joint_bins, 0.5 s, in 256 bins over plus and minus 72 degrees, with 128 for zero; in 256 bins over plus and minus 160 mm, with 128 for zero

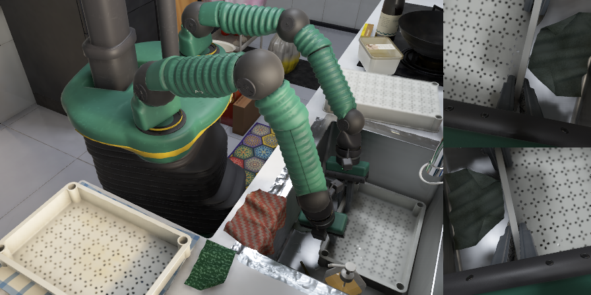R joints 27 60 9 101 58 20 27, 538 -259 24, 29 32 -90, 93 -29 20, 10. L joints -14 76 26 63 -21 32 106, 579 -132 22, 12 -29 -95, -93 29 -21, 10. Torso joints 490. Base. Camera 390 -960 901, -16 74 -65, 98 21 0

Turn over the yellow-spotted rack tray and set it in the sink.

128 128 129 129 128 127 127 1 128 127 128 129 128 128 128 0 128 128 128 128
